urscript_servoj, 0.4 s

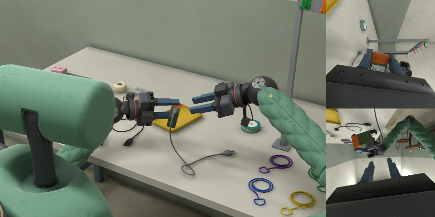R joints 82 19 -77 88 -40 58 105, 736 228 230, -43 83 -35, -84 -51 -18, 38. L joints 14 33 7 120 -112 50 54, 780 354 154, 82 -56 -8, -9 -27 96, 45. Torso joints 508. Camera -350 -678 995, 63 61 -48, 69 -72 0
servoj([1.4320, 0.3359, -1.3487, 1.5310, -0.7022, 1.0126, 1.8351]) # right
rq_move(168) # right
servoj([0.2425, 0.5755, 0.1172, 2.0886, -1.9519, 0.8649, 0.9453]) # left
rq_move(151) # left
set_torso([0.508])

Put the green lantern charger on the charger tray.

servoj([1.6152, 0.4344, -1.4955, 1.6678, -0.8995, 0.9041, 2.0474]) # right
servoj([0.3751, 0.7203, -0.0050, 1.9642, -1.9031, 1.0203, 0.8157]) # left
rq_move(175) # left
